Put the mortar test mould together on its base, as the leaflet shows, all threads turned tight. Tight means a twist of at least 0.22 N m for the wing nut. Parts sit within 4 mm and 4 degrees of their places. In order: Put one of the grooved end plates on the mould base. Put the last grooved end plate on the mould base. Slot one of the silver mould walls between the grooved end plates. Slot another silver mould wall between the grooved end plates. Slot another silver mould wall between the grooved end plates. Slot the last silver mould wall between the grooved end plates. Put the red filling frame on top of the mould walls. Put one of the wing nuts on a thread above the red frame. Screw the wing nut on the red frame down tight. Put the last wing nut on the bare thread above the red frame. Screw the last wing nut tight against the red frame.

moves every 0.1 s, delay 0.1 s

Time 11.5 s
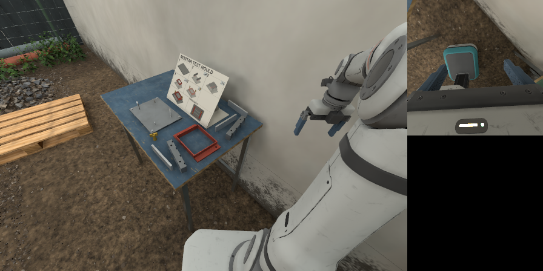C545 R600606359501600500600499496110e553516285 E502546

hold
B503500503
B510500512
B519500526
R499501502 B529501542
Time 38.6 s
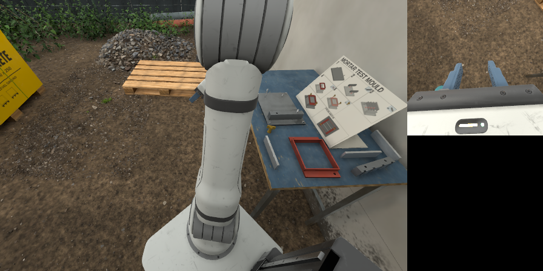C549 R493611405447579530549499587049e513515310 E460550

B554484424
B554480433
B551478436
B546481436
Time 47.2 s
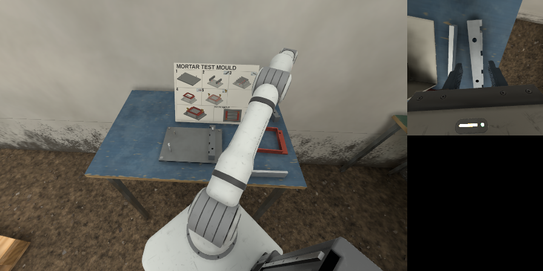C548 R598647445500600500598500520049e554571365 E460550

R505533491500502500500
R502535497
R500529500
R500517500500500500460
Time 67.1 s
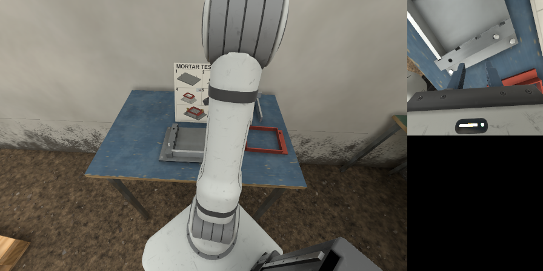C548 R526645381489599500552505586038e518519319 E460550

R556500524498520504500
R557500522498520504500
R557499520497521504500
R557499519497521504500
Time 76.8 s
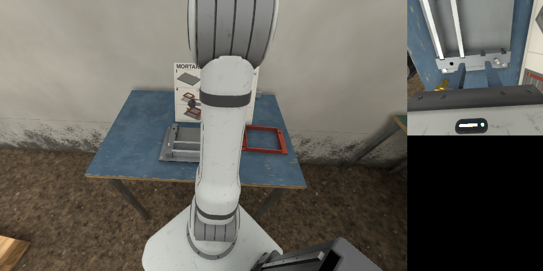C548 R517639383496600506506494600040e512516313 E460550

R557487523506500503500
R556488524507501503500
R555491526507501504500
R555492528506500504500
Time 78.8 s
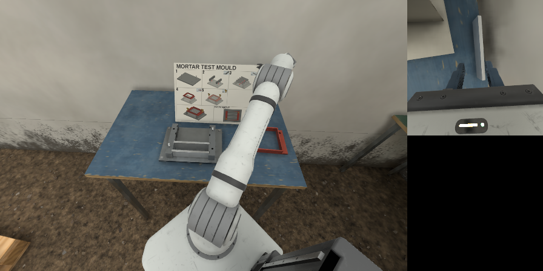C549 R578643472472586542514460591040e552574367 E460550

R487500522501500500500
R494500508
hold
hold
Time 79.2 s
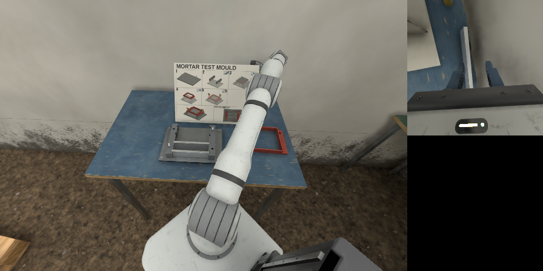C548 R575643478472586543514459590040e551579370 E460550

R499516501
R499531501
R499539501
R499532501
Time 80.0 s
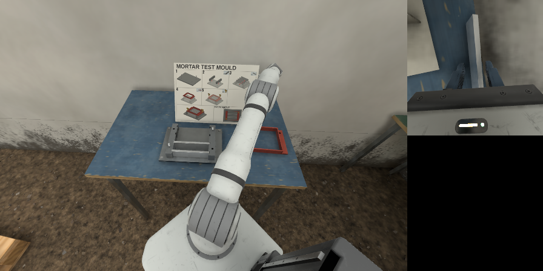C548 R574660478472586543514459590035e551587372 E460550

R500499500
hold
hold
hold
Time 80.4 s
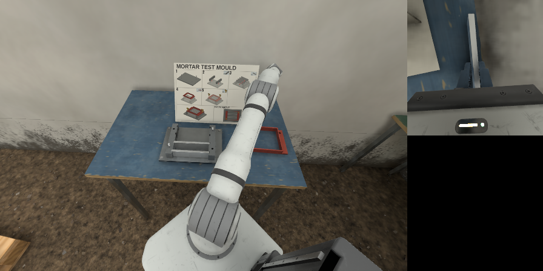C548 R574660478472586543514459590010e551587372 E460550

hold
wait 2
R507486494
R514473486499499500500
R525461475498499500500
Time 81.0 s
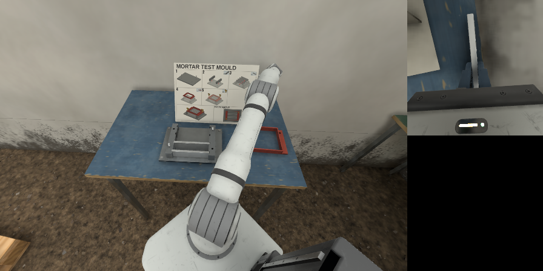C549 R576658476472586543513460591010e553583370 E460550

R531459465497499500500
R534460461496500500500
R533460458496499501500
R530462457496499501500
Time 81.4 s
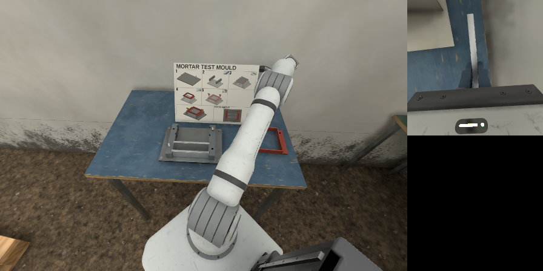C548 R588642463471588538513464593010e558570362 E460550

R528462455496499500500
R523462453497499500500
R518462450497499500500
R508465447496499501500
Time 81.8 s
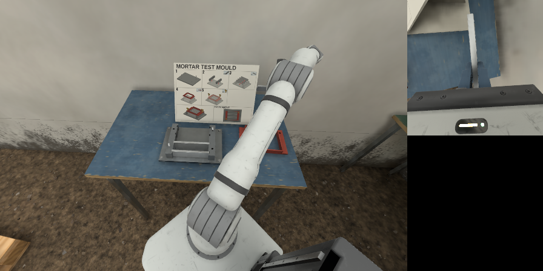C549 R599628444470590533511469594010e560557351 E460550

R497468445496500501500
R481474446496500501500
R468481449496499500500
R456489455495498500500
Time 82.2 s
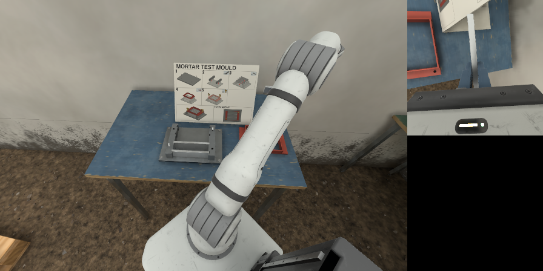C548 R595616423470591528511474596010e553538336 E460550

R449495461495499501500
R445499466496499501500
R442502470496499501500
R441505474496499501500
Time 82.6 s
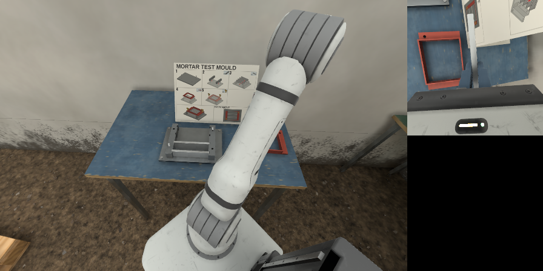C548 R575615407469593522510480597010e539525325 E460550

R440508478496499501500
R440509480496499501500
R439510482496499501500
R439511484496499501500
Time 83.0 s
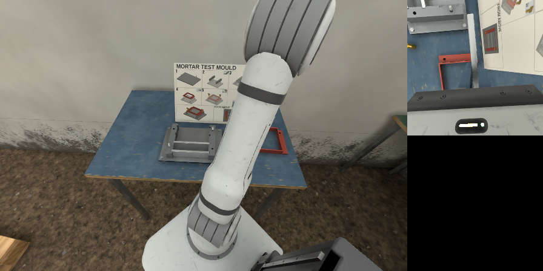C548 R551619398468593517509485599010e527519318 E460550

R440512486496499501500
R440512487496499501500
R440513487496499501500
R440515488496499501500
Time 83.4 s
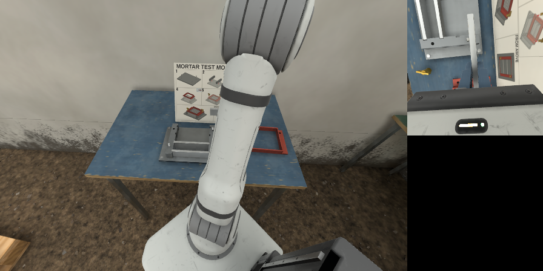C548 R526625393468594511508491599010e518517314 E460550

R441517490496499501500
R441519491496499501500
R444522492496499501500
R457528494497500501500
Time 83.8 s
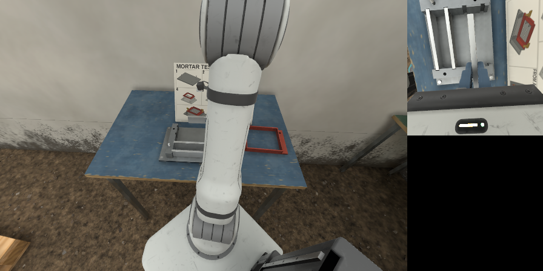C548 R501633389467594505507497600010e512517317 E460550

R473531496498500501500
R488524498
R496513499
R500505500500500501500
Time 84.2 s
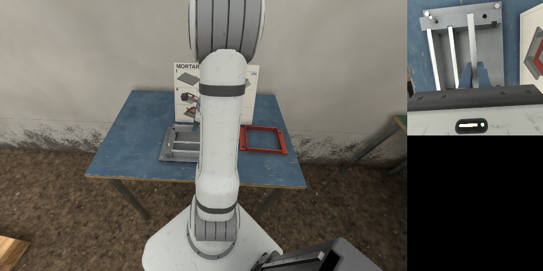C549 R491644387466594503507499600010e510520324 E460550

hold
hold
hold
hold
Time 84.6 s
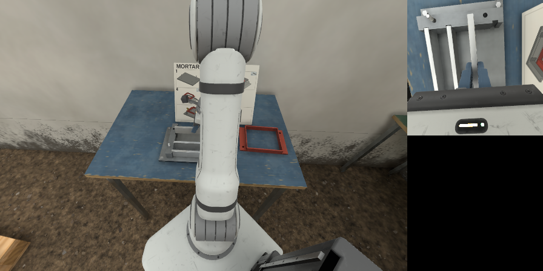C548 R491645388466594503507500600010e510520325 E460550

R499500500
R498501500500499500500
R499502499
R500503500
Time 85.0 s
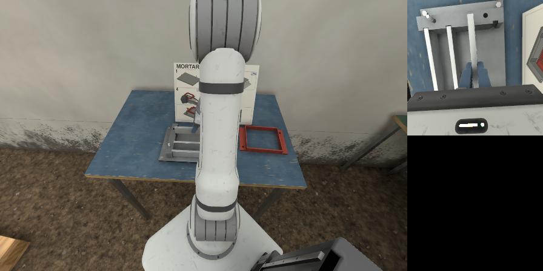C548 R490646388466594502506500600010e510521326 E460550

R500505499
R500508500
R500513500
R501517500
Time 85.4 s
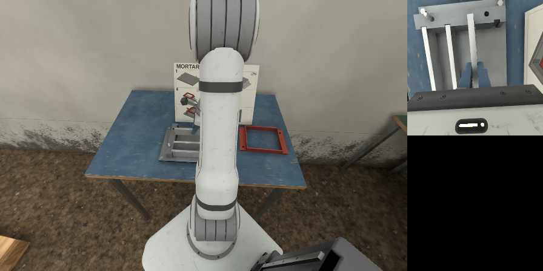C548 R490650388466594502506500600010e510522329 E460550

R501516499
R500513499
R500509499
R500506500
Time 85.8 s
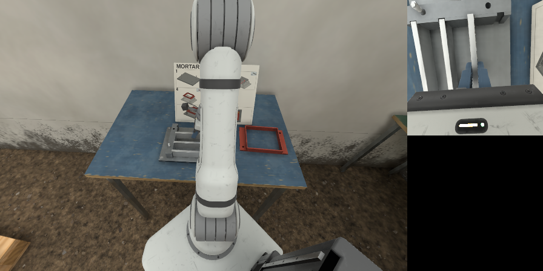C548 R490656387466594502506500600010e510525334 E460550

R501502500
hold
hold
R500501500500500500514
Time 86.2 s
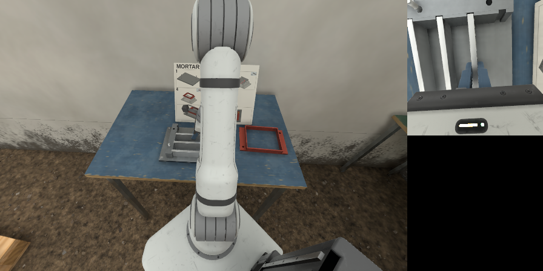C548 R490658388465594502506499600010e510525334 E460550

hold
hold
hold
hold
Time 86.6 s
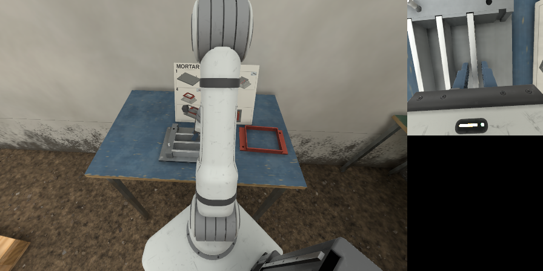C548 R490658388465594502506499600024e510525335 E460550

hold
R500498500
R500493499e500493500
R500485500e500484501
R500477500e500477500
R500472500e500475496
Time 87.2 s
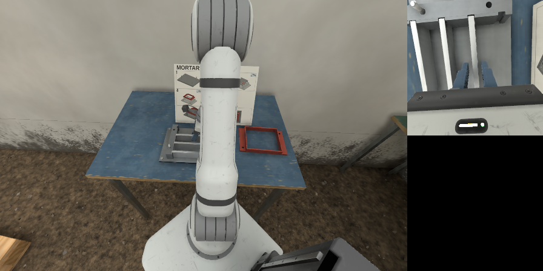C548 R490658388465594503506499600024e510524334 E460550

R500473500e500476496
R500476500e500478499
R500478500e500478500
R500479500e500478501
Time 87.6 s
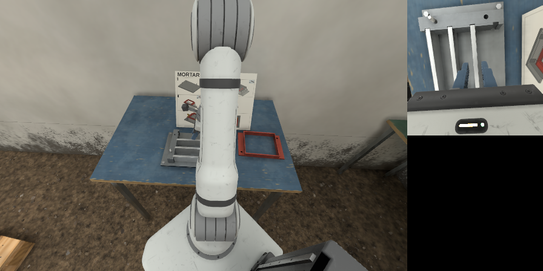C548 R490656388465594502506499600024e510525333 E460550

R500478499e500478500
R500478500e500478500
R500482500e500480503
R500490500e500486506
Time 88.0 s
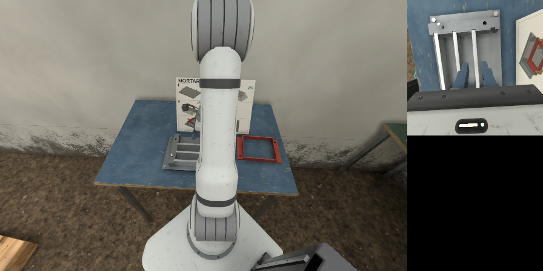C548 R490657388465594503506499600024e510525334 E460550

hold
hold
hold
hold
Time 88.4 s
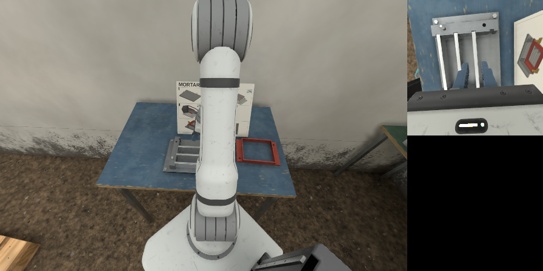C548 R490658388465594502506500600024e510525335 E460550

hold
B502500496
B507500484
B514500466
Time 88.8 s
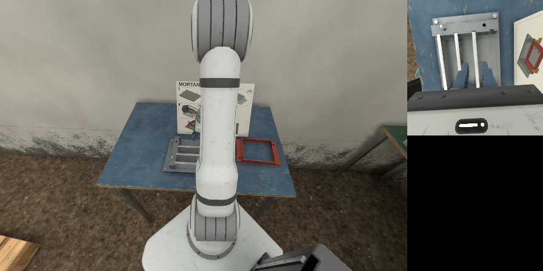C548 R490658388465594503506499600024e509525336 E460550

R500500501 B520499447
R501500501 B526499428
B530498414
R501500501 B532496404
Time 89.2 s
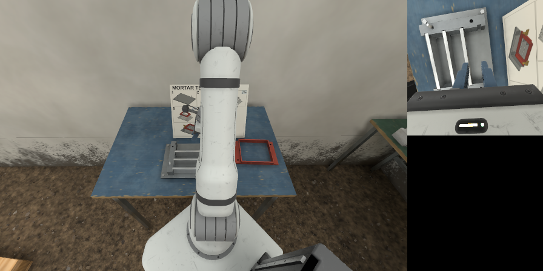C548 R491658388465594503506499600024e510525337 E460550

R501501501499501500500 B532496398
B532494400
B530492412
B524492428
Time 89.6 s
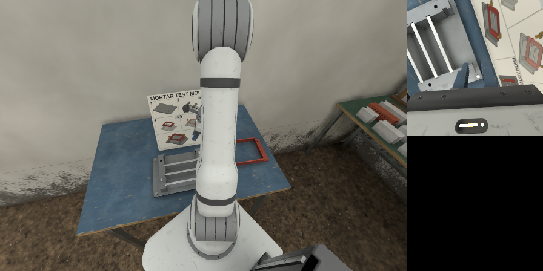C548 R491658388465594502507500600024e511526337 E460550

R499499499 B516492449
B510489478
R499500501
R499501500500499499500
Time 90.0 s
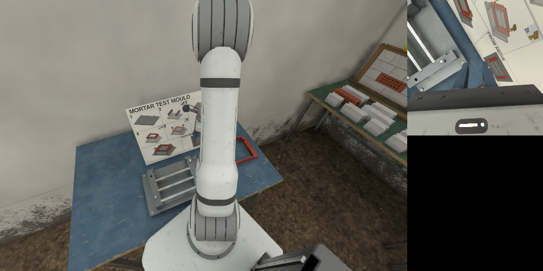C549 R491658388465594502507500600024e510526335 E460550

hold
R500499499
hold
hold
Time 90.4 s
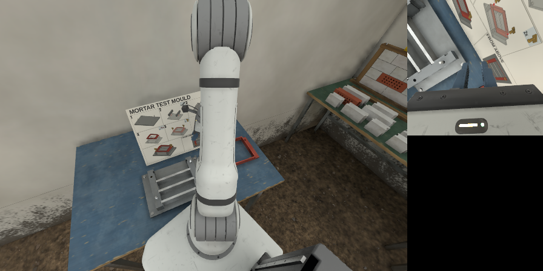C549 R490658388466594502506500600024e509525335 E460550

hold
hold
hold
R495484504500500500516 B500500500
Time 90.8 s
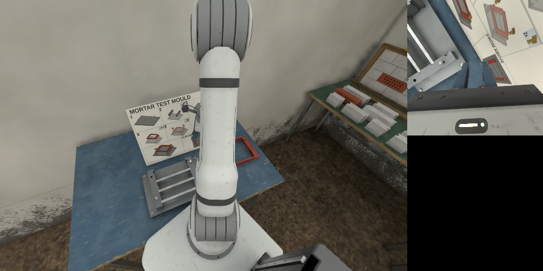C548 R490658388466594502506500600024e509525335 E460550

R490467509
R483453516500499499500
R480450519500498498500
R478450525502495497500
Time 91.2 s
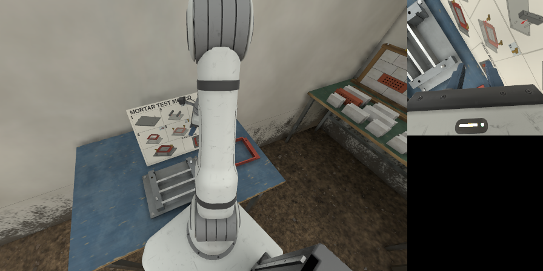C548 R486644392467594502505500600040e507521326 E460550

R475454530502493495500
R473458535502492494500
R472463538502492493500
R469470542502492493500
